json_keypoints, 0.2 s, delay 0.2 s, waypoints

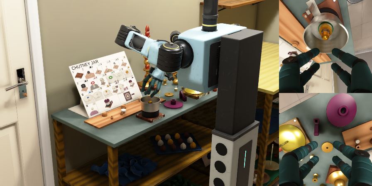R 451 -281 130, 0 0 -100, 38 92 0, 30, tips 18 -23 131, 19 23 131, -19 23 131, -19 -23 132. L 387 15 139, 23 45 -86, -90 44 -1, 24, tips 18 20 131, 19 -20 131, -19 -20 131, -19 21 131. Base. Camera -919 1446 887, 64 -67 -36, -73 -69 -1
{"right": {"points": [451.5, -281.1, 249.7, 442.0, -303.6, 129.6, 461.0, -257.5, 129.8], "thumb": [18.2, -23.2, 131.4], "index": [18.6, 22.9, 131.5], "middle": [-18.6, 22.9, 131.1], "ring": [-18.6, -22.9, 131.5]}, "left": {"points": [359.9, -39.2, 242.3, 367.3, 24.7, 138.6, 406.9, 5.2, 138.9], "thumb": [18.4, 20.4, 131.0], "index": [18.6, -20.0, 130.8], "middle": [-18.6, -20.4, 131.4], "ring": [-18.6, 20.6, 131.1]}, "base": [0.0, 0.0, 0.000]}

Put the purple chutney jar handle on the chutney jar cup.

{"right": {"points": [427.3, -288.9, 234.6, 417.3, -311.8, 114.6, 436.2, -265.5, 114.6], "thumb": [18.2, -23.3, 131.4], "index": [18.6, 23.0, 131.4], "middle": [-18.6, 23.0, 131.0]}, "left": {"points": [391.5, -8.3, 247.9, 384.9, 47.8, 138.2, 438.2, 25.2, 138.6], "thumb": [18.4, 27.4, 131.0], "index": [18.6, -26.9, 130.8], "middle": [-18.6, -27.4, 131.3], "ring": [-18.6, 26.6, 131.1]}, "base": [-0.2, -0.3, 0.000]}
